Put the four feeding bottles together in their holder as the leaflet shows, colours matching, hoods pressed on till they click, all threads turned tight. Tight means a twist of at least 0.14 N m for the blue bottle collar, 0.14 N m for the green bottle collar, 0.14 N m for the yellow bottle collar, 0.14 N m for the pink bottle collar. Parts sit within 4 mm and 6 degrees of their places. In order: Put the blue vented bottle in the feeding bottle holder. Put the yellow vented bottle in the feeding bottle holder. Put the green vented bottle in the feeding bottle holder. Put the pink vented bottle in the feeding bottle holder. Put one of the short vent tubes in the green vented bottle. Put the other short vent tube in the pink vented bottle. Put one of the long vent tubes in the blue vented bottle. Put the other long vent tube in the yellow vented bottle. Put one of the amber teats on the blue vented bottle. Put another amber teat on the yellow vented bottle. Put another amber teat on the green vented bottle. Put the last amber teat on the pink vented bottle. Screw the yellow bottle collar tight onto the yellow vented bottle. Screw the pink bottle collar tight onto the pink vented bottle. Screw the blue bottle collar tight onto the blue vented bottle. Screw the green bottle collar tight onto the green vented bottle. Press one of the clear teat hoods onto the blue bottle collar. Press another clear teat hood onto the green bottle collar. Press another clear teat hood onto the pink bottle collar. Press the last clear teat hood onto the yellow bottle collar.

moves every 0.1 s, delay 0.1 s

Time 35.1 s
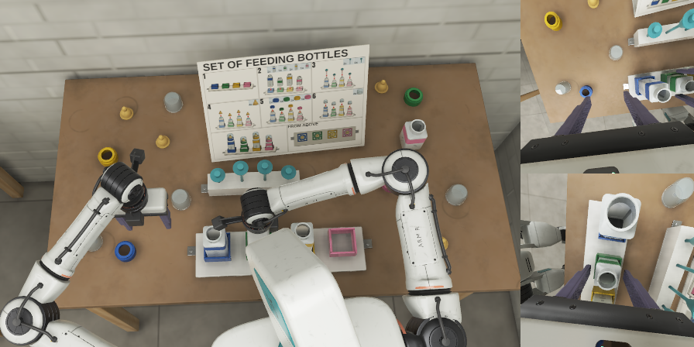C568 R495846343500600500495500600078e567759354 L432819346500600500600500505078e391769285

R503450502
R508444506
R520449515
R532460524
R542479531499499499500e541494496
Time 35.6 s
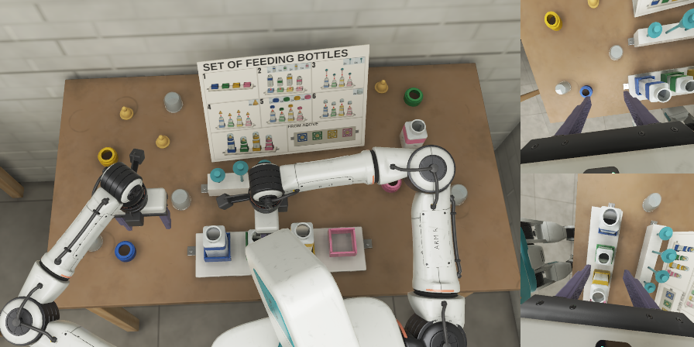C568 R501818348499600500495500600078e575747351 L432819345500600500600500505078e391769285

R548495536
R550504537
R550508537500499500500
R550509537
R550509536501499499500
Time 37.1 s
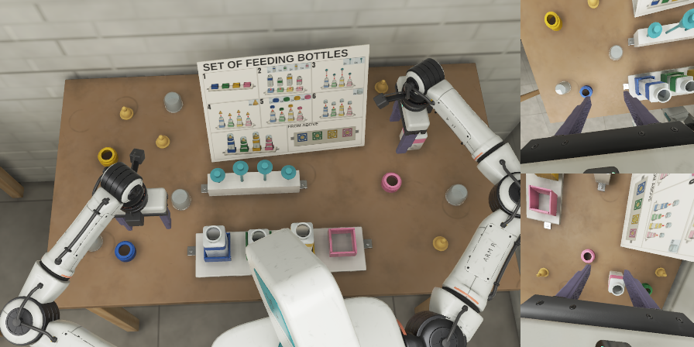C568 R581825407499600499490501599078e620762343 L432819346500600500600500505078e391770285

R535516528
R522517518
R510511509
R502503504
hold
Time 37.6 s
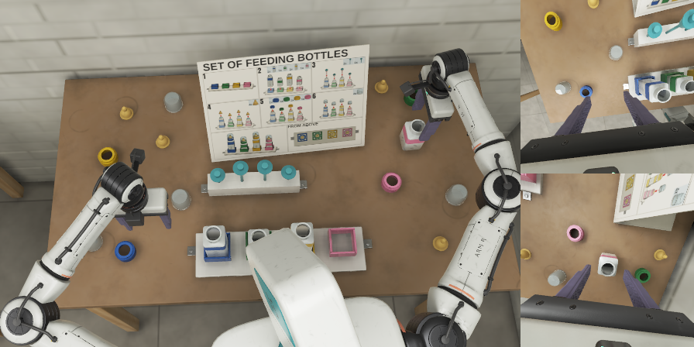C568 R598833419500600499489501599078e615766346 L432819346500600500600500505078e391770285

hold
hold
hold
R499510500e500500500
R499520500
R499525500
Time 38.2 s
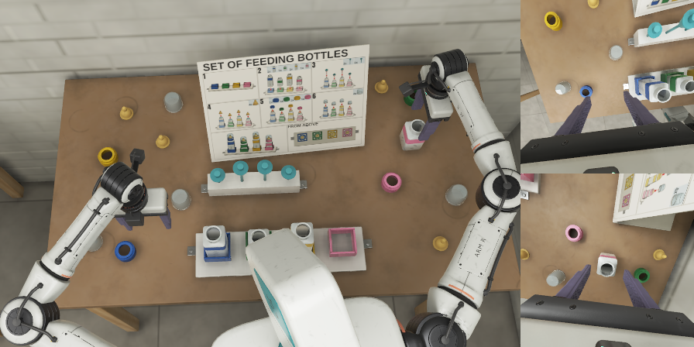C568 R598835419500600500489500599078e615766346 L432819345500600500600500505078e391769285

R500525500
R500523500
R500520500
R500512500
hold
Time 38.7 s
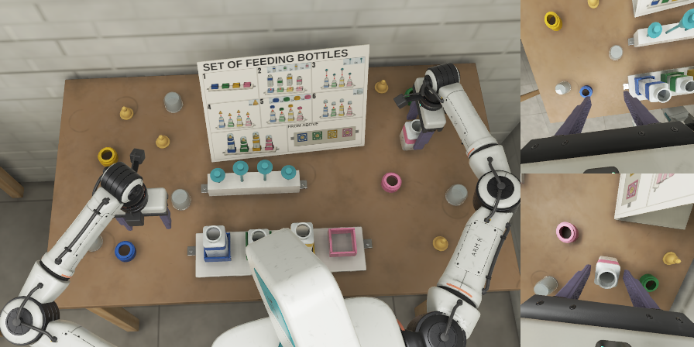C568 R597848419500600500489500599078e615771347 L432819346500600500600500505078e391769285

hold
R500500500500500500466
hold
hold
hold
hold
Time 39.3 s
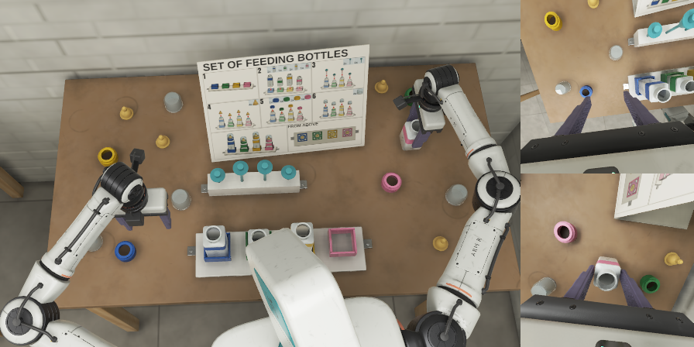C568 R597849419500600500489500599061e615772347 L432819346500600500600500505078e391769285

hold
R500498499 L501500501
R499488498 L508501508500502500500
R497477496 L515503516500506500460
R488471484 L521504523500511500460
R479472470 L526505527500516500460
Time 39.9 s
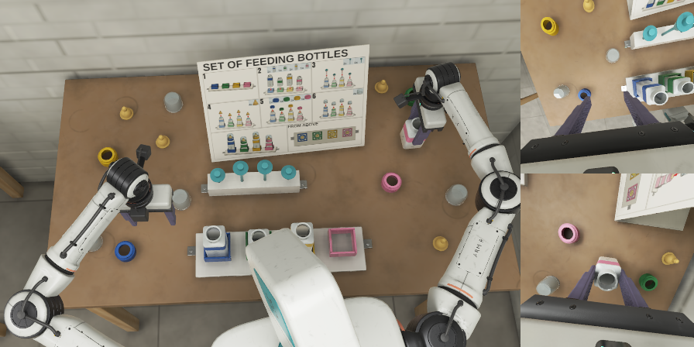C568 R597845419500600500489500599053e616770346 L434820348500600500600500503078e394769289

R474480460499501500500 L528505529501520500500e523496530
R470489455e520491483 L529505531501522500500
R469494454499501501500 L529505532501523500477
R468495454499502501500 L529506531501524500500
R468497453 L528506531501524500500
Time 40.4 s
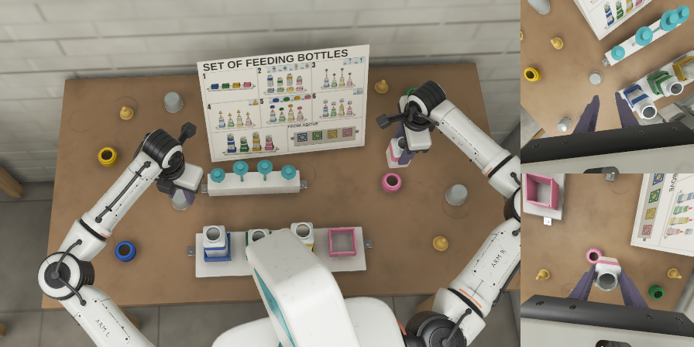C568 R584834400501600501490499599053e628764337 L449822364500600499595499468038e408768306

R468497453 L528507531501523500500
R468497453498501501500 L526510528501520500500
R468497453498502501500 L523512525501516500500
R467497453499502500500 L516513519502511500500
R467497454e491492507 L510512511502506500500
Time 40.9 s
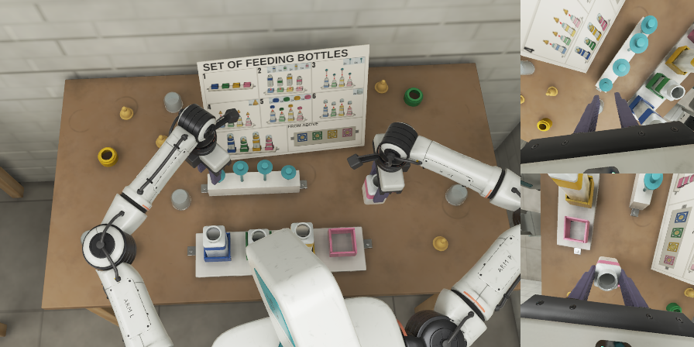C568 R565832371500600500493500600053e630763334 L466828382500600499571499430036e426770319

R468499454499501501500e486491509 L504507505501502500500
R470503456e486492510
R477508467
R485512478
R492509489
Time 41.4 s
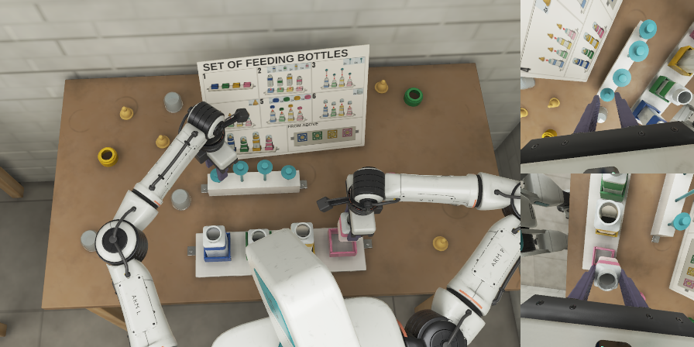C568 R549833349500600501495499600053e624759339 L468831385500600500567500426036e430772321

hold
hold
hold
hold
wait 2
R500505500 L499507500
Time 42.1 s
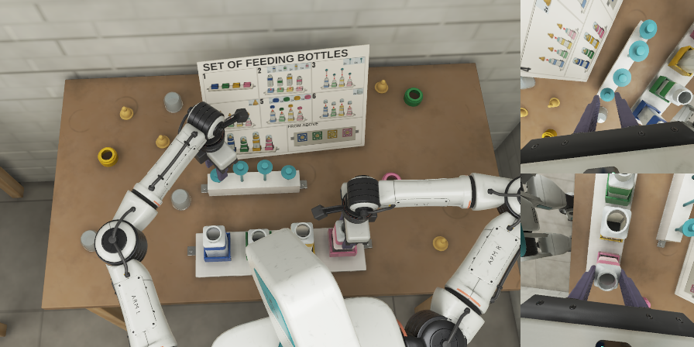C568 R547835346500600500495500600053e622759341 L468831385500600500567500426036e429772321

R500509500 L499513499
R500511500 L500515499
R500511500 L500512500
R500515500 L500507500
R500518500
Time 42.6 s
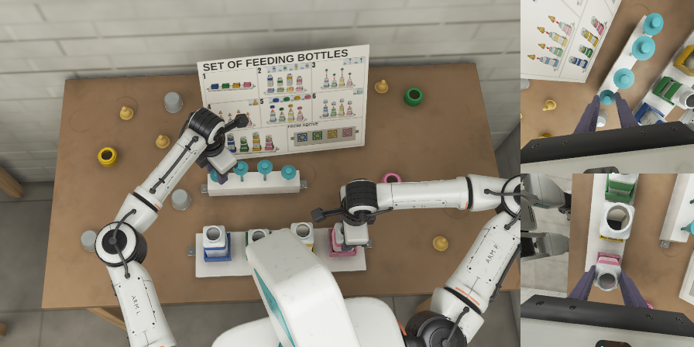C568 R547840346500600500495500600053e622762341 L468837384500600500567500426036e429775321

R500515500
R500510500
R500505500
hold
hold
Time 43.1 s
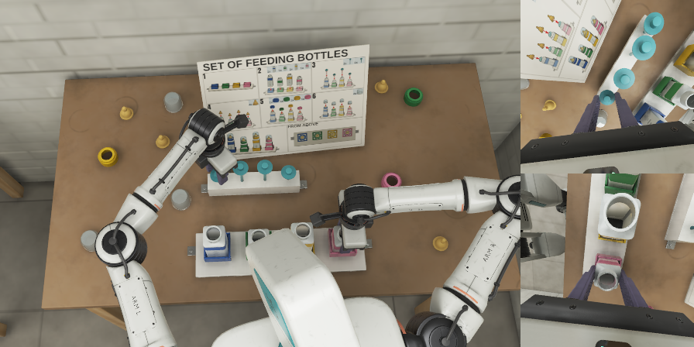C568 R547846346500600500494500600053e621765342 L468837384500600500567500426036e429775321

R500500500
hold
hold
hold
R500500500500500500525 L500500500500500500473
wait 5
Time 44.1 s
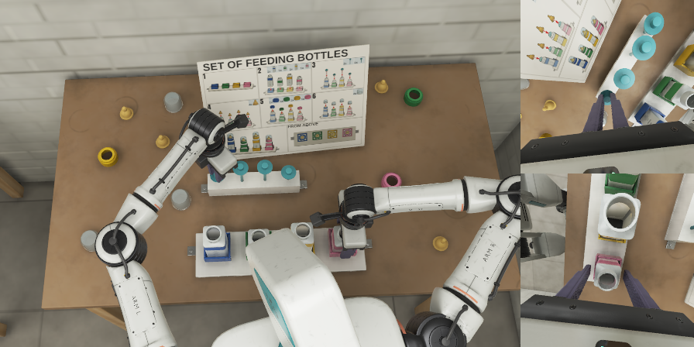C568 R547846346500600500495500600078e621765342 L468837384500600500567500426016e429775321

R500496500 L500495500
R500487500 L500482500
R500477500 L502467498
R499467503 L506454492
R497464509 L512451482
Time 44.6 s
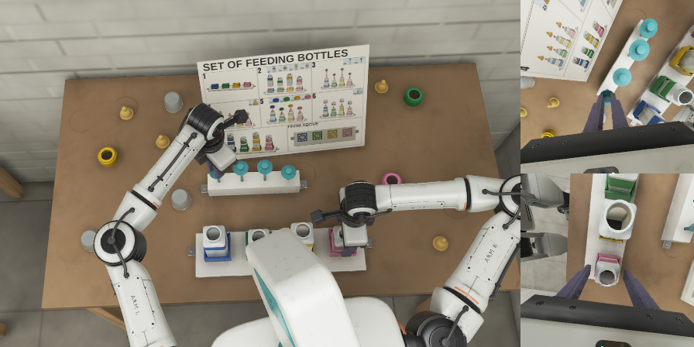C568 R547842346499600500495500600078e622763341 L468832384500600500567500426015e429771321

R494467519 L520460468e493479494
R491476528500501499500 L527472457e490476491
R489489535 L531481451499501500500e492479492
R488501539500500500500 L533486449e496482494
R489509537 L533490449e500481495
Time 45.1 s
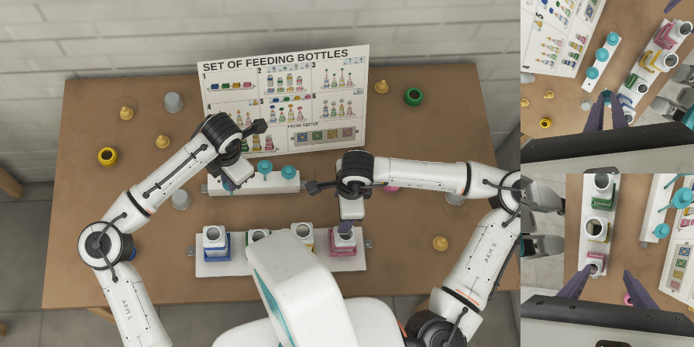C568 R543826358500600500495500600078e617757343 L480809365499600502566502425016e425759317

R491512530 L530496453e502486497
R495514519 L523504464e503495500
R497513510 L515508477
R499508505 L508506490
hold
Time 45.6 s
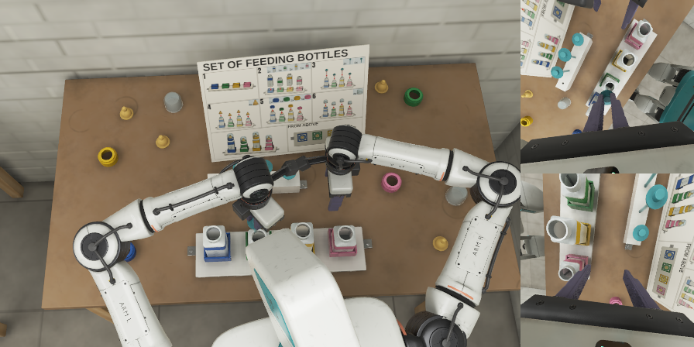C568 R539832372500600499495501600078e610760348 L494808344499600501566501425016e426753316

L500500500
hold
hold
L500516500
L500533499
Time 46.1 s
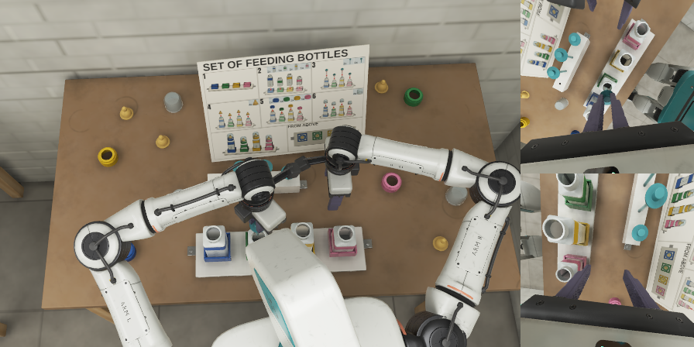C568 R539832372500600500495500600078e610760348 L495810343500600500566500425016e426754316

L500541499
L500541500
L500535500
L500527500
L500515500
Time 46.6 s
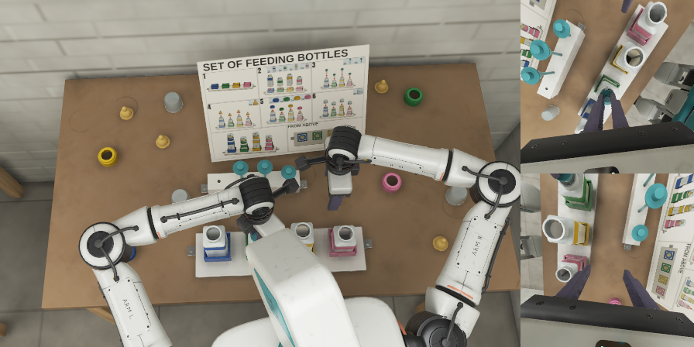C568 R539832372500600500495500600078e610760348 L495830343500600500566500425016e424764318

L500505500e498499499
hold
hold
L500500500500500500521
hold
hold
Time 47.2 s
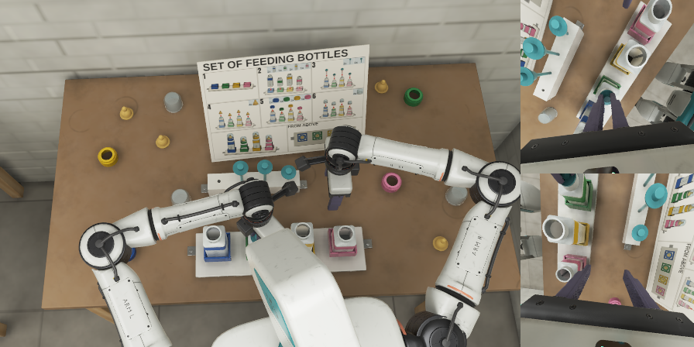C568 R539832372500600500495500600078e610760348 L495833343500600500566500425015e424766317

hold
hold
hold
R498500501500500500460 L499498500
R489497506500501500460 L495486502
R479495512500502500460 L489473506
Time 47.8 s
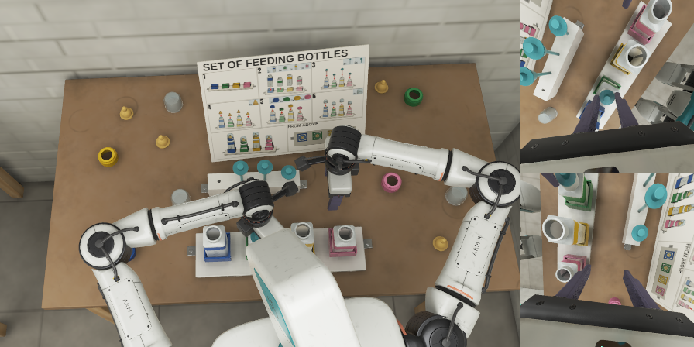C568 R539832372500600500495500600078e610760348 L495833343500600500566500425036e424765317

R469493517500503500471 L478466512
R463493521500504500500 L468464517
R461495522501505500500e458495509 L463466519
R463497521501505500500 L463469519
R473502516501503500500 L470476516
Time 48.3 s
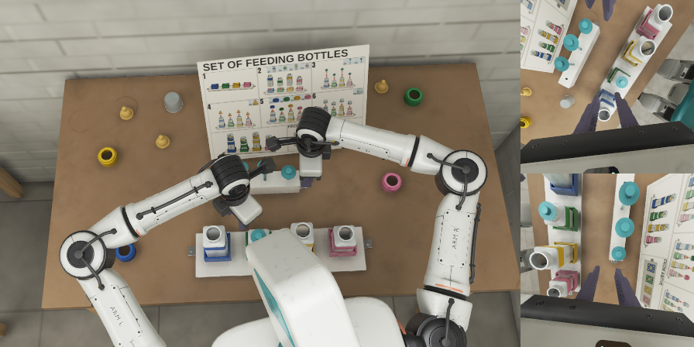C568 R524829381500600499501501600036e591758353 L483817349500600500566500425036e417759312

R483508510501502500500 L478483512
R493507506 L489491506
L497497502
hold
R500500500
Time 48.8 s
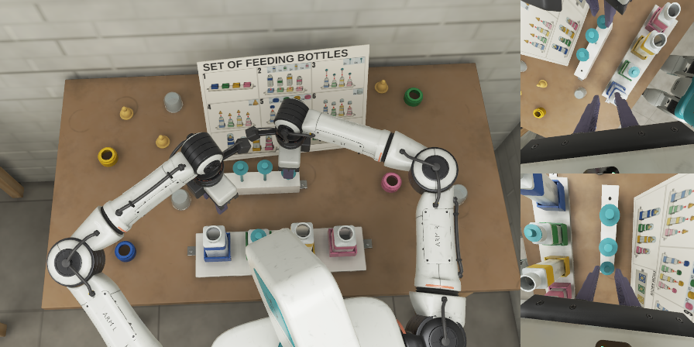C568 R513831387501600500506500600036e581760355 L471807355501600500566500425036e414756309

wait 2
R500500500
hold
R500501500
R500506500
R501512500
R501513500
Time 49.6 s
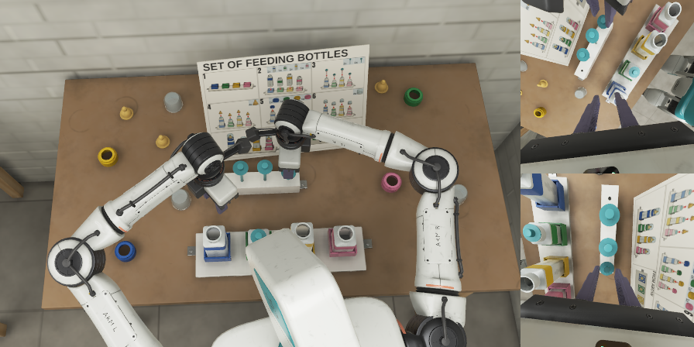C568 R513832387500600500506500600036e581760355 L471807355500600500566500425036e414756309

R500511500
R500507499
hold
hold
hold
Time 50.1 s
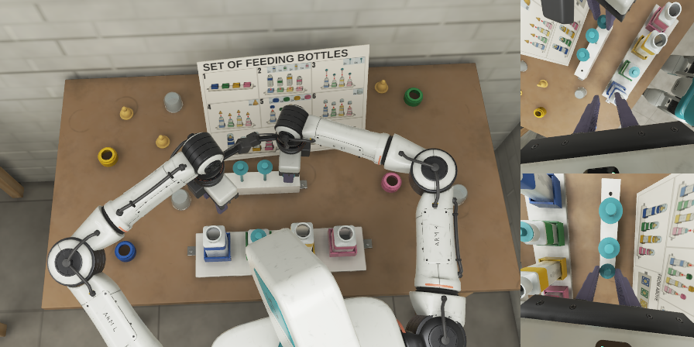C568 R513837386500600500506500600036e581762355 L471807355500600500566500425036e414756309

R499500501500500500472
hold
R500500500
hold
hold
hold
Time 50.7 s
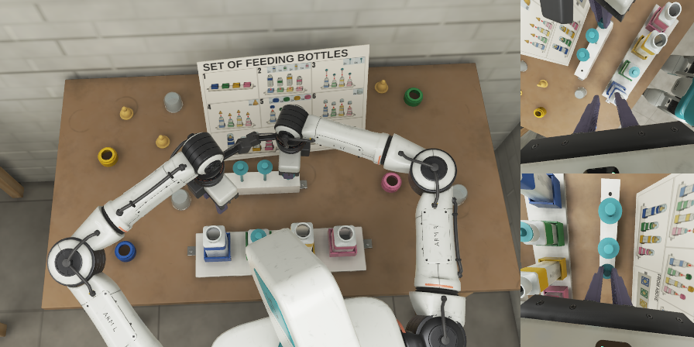C568 R513837387500600500506500600016e581762355 L471807355500600500566500425036e414756309

R500493500
R500482500
R501469498
R503457495
R511455487
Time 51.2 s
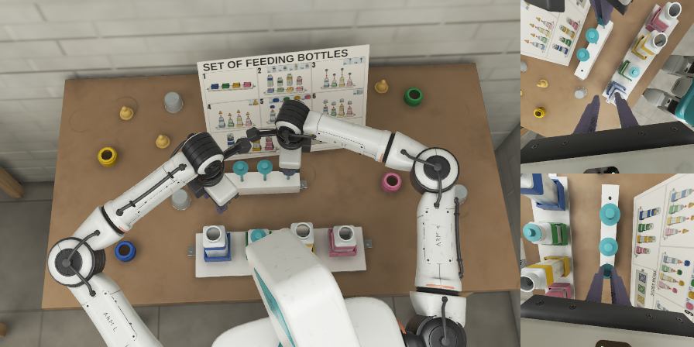C568 R513829386500600500506500600016e581759355 L471807355500600500566500425036e414756309

R521462475
R529473465 L503502507
R533481460499500500500e541487487 L508506519
R535487459e541490485 L513511531
R535489458 L517513540
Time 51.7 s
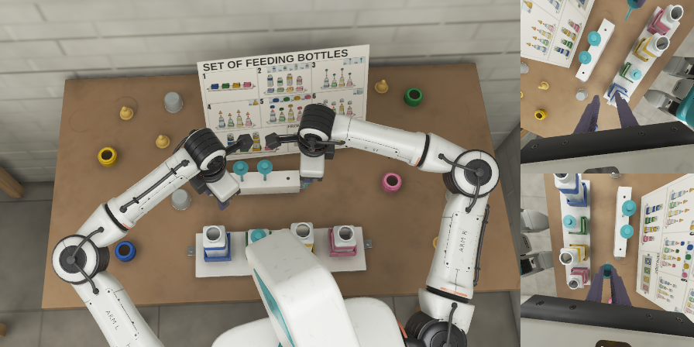C568 R525810372500600502505498600016e597749349 L472808359500600500566500425036e417757311

R535491458 L519516545
R535494458 L519519545e541506520
R529500464 L515520537e535507515
R521507474 L510519525e524509510
R512508485 L505515514e512507505
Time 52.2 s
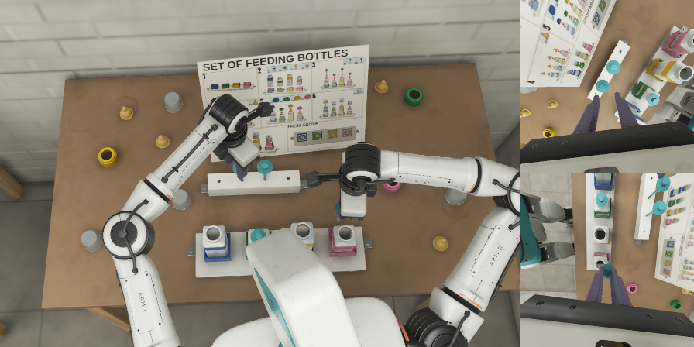C568 R544806350499600501505499600016e618748340 L482817381500600499566499425036e437760322

R505505493
R501502498499500500500 L500501501
hold
hold
hold
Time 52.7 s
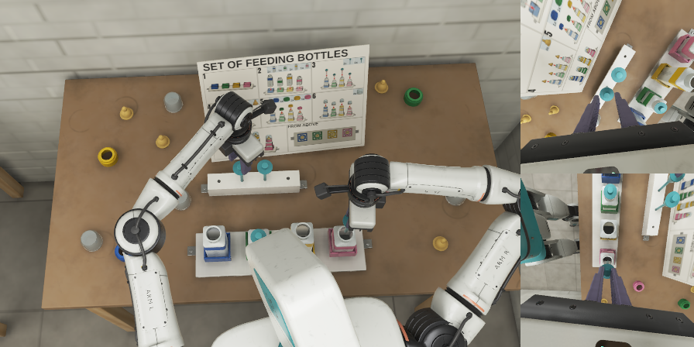C568 R547809346500600500505500600016e622750338 L483821385500600500566500425036e440762324

R499516500 L500506501
R499532499 L500512502
R500540500 L500514501
R500541500e502514503 L500512500
R500536499 L500507500
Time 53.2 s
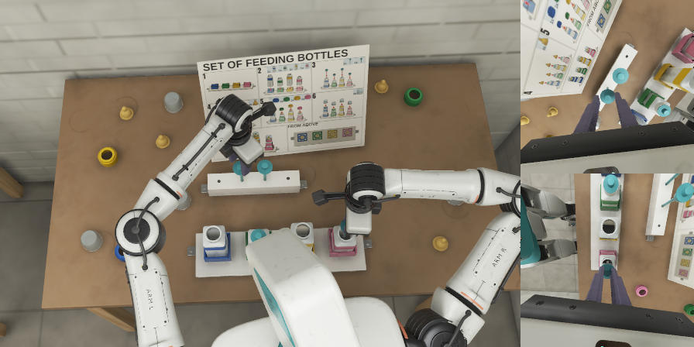C568 R547818346500600500505500600016e622755339 L483824385500600500566500425036e440764324

R500528500 L500502500
R500515500
R500504500
hold
hold
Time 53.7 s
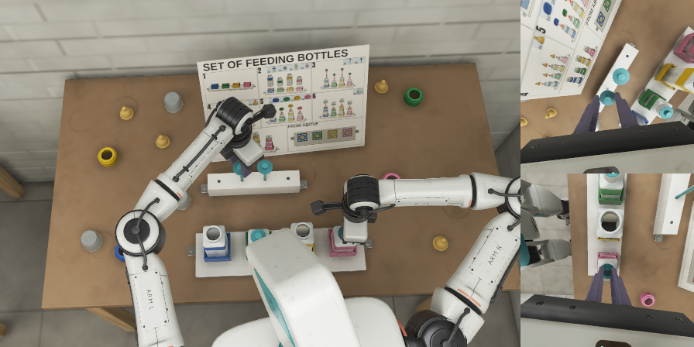C568 R547833346500600500505500600016e622759341 L483827385500600500566500425036e440765324

R500500500500500500520 L500500500500500500472
hold
hold
hold
hold
hold
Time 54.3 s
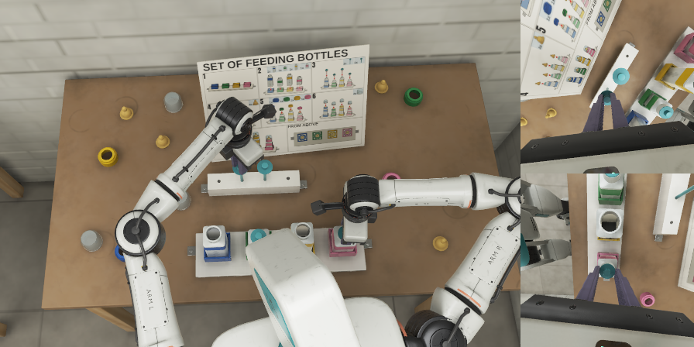C568 R547833346500600500505500600036e622759341 L483827385500600500566500425016e440765324

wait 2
R500498500 L500494500
R500494500 L500482500
R500490500 L499469497
R500488500 L498458493
R500487500 L494455483e491475493
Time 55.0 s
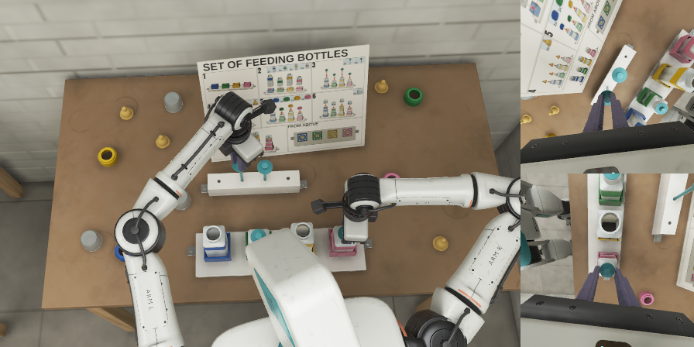C568 R547831345500600500505500600036e622758340 L483821385500600500566500425015e440762324

R500488500 L490459471e478476487
R499490500 L486465462499500500500e469482483
R500492500 L485468458e469479480
R500495500 L485469457e471474475
L485470455e474471471
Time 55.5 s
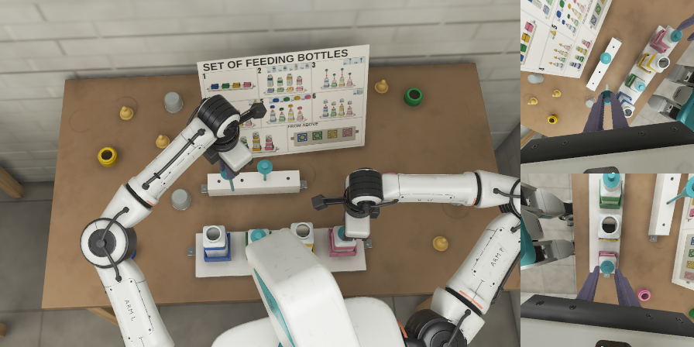C568 R547824346500600500505500600036e622756340 L477797369500600501566501425015e428749315

R500500500 L485473455e475476470
L484478454e476478468
L487491461e479487473
L492508474e484500485
L496514488
